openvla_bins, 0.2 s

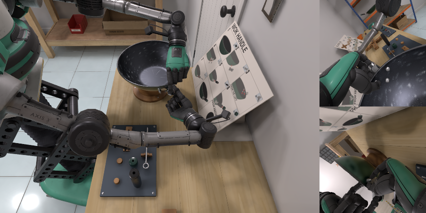R 53 -64 705, -46 -87 16, -10 23 97, 4, tips 15 33 125, 16 61 125, 6 43 74, -10 40 66, -22 39 59. L 41 -76 686, -1 81 59, 5 -59 81, 27, tips 16 -19 124, 15 -77 125, 6 -45 63, -10 -43 56, -22 -42 51. Base. Camera 646, -1 -62 -78

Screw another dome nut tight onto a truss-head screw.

129 128 129 135 139 114 11 128 128 128 128 128 128 128 128 128 128 128 128 128 128 128 128 128 128 128 128 128 31 128 128 128 128 128 128 128 128 128 128 128 128 128 128 128 128 128 128
